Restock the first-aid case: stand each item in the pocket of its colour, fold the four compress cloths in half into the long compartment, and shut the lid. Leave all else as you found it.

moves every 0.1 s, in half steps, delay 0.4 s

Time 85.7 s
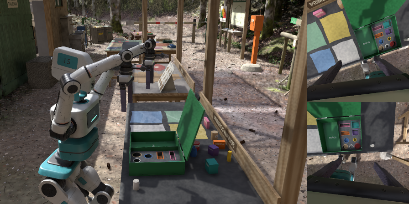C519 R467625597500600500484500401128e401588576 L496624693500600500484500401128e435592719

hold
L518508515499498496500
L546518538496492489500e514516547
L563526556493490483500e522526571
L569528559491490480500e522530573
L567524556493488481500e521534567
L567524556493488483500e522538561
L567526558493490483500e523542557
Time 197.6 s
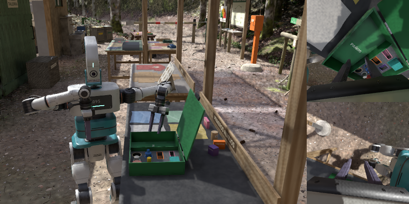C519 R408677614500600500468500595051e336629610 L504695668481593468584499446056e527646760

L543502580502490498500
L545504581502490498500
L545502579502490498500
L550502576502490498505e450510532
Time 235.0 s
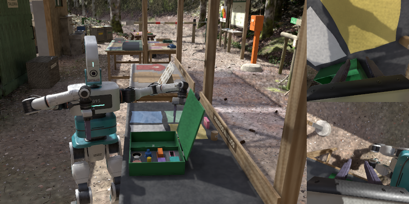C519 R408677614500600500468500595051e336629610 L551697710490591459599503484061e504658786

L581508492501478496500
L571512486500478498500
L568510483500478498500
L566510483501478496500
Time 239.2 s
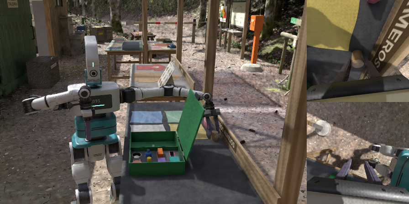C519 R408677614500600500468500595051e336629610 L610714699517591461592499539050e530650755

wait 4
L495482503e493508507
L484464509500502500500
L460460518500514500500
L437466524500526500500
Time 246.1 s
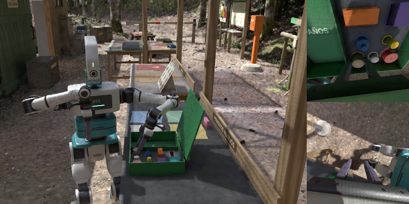C519 R408677614500600500468500595051e336629610 L476711631458590493513499401046e534654705

hold
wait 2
L500500500500500500506
hold
hold
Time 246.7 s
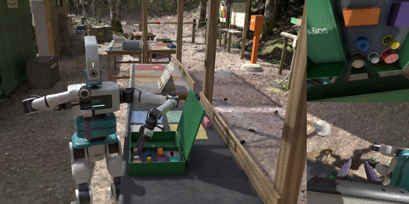C519 R408677614500600500468500595051e336629610 L476712631458590493513499401046e534654705

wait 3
L504476501
L510454502
L511446504
L514450511502498500500
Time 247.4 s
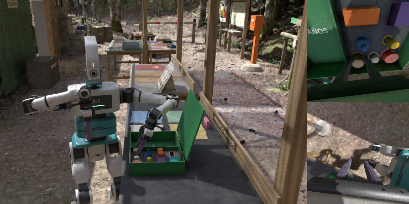C519 R408677614500600500468500595051e336629610 L476712631458590493513499401052e534654705

L527458533502492498500
L538472559505486495500
L544482575505482495500
L545490579505482495500
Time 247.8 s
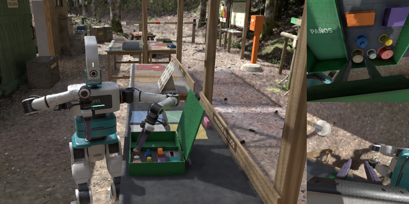C519 R408677614500600500468500595051e336629610 L478702632458590493513499401052e535652705

L545494581507482495500
L545494581507482495500
L545496583507482493500
L547498581507482493500
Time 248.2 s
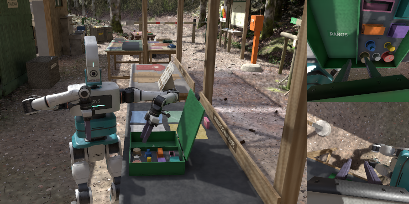C519 R408677614500600500468500595051e336629610 L486697645462592491525501403052e536649718

L549500580507482493500
L549502580509482493500
L549502581509482493500e469504576
L549502581509484493500e463508571
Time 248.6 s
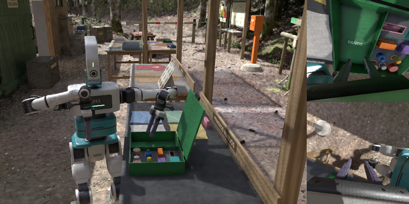C519 R408677614500600500468500595051e336629610 L496696663468594490538503408052e535649739

L549502580510484492500e462506569
L549502580510482492500e458504566
L549502580509482493500e455504559
L549504580509482493500e452492557
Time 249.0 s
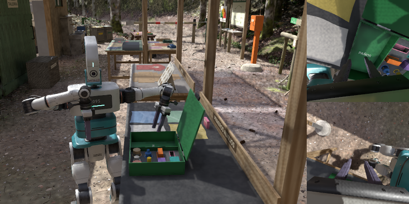C519 R408677614500600500468500595051e336629610 L507696681473596491551506414052e528649758

L549504581509482493500e446466556
L551502580508482491500e445456547
L556502575508482491500e451454536
L563502570508480491500e461464526
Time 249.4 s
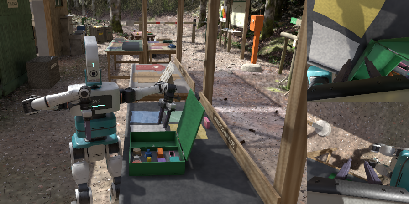C519 R408677614500600500468500595051e336629610 L518696698480598493563508422052e519650772

L573504559508476491500
L581506548508472491497
L584506543508472491500
L586504543508472491500
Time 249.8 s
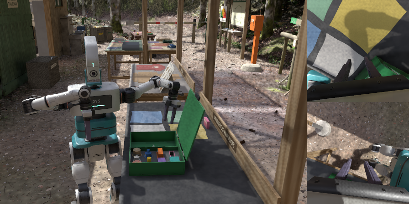C519 R408677614500600500468500595051e336629610 L530697715486599497573508433052e507642783

L586504543506472489500e514498488
L584506543506472489500e517500487
L584506541506472491500e521500483
L584504541508472491500e524500480
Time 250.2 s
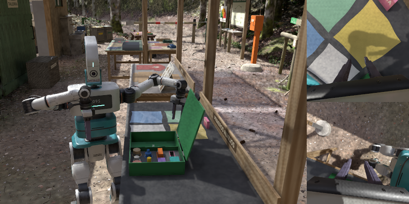C519 R408677614500600500468500595051e336629610 L548698726492600499586507450052e505638784

L580506540508476491500e524498478
L573506535505478493500e526504476
L566504532503480494497
L562506529505482495500
